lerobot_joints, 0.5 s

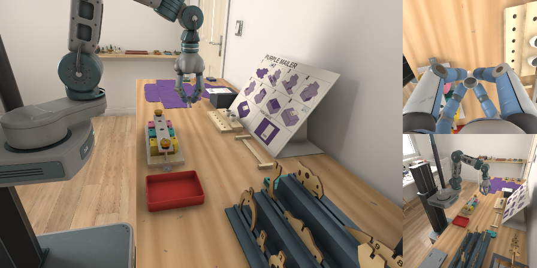R joints -47 43 7 111 -1 62 58, 511 146 924, 1 1 -100, 59 -81 0, 23, tips 0 -21 157, 22 0 157, 0 22 157, -20 0 157. Torso joints 519. Base. Camera 357 -639 1186, 23 86 -46, 97 -23 5
{"j1.pos": -47.0, "j2.pos": 43.3, "j3.pos": 6.6, "j4.pos": 111.1, "j5.pos": -0.8, "j6.pos": 61.7, "j7.pos": 58.3, "grip.pos": 15, "thumb_x.pos": 0.0, "thumb_y.pos": -20.5, "thumb_z.pos": 156.8, "index_x.pos": 21.8, "index_y.pos": 0.0, "index_z.pos": 157.1, "middle_x.pos": 0.0, "middle_y.pos": 21.7, "middle_z.pos": 157.0, "ring_x.pos": -20.3, "ring_y.pos": 0.0, "ring_z.pos": 157.1, "t1.pos": 518.8, "forward.pos": 0.0, "left.pos": 0.0, "turn_left.pos": 0.0}

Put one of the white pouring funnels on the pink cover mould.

{"j1.pos": -46.8, "j2.pos": 54.0, "j3.pos": -15.3, "j4.pos": 133.9, "j5.pos": -0.2, "j6.pos": 61.4, "j7.pos": 47.1, "grip.pos": 5, "thumb_x.pos": 0.0, "thumb_y.pos": -14.7, "thumb_z.pos": 154.9, "index_x.pos": 14.2, "index_y.pos": 0.0, "index_z.pos": 153.8, "middle_x.pos": 0.0, "middle_y.pos": 14.4, "middle_z.pos": 153.9, "ring_x.pos": -12.7, "ring_y.pos": 0.0, "ring_z.pos": 153.7, "t1.pos": 518.8, "forward.pos": -0.1, "left.pos": 0.0, "turn_left.pos": 0.0}
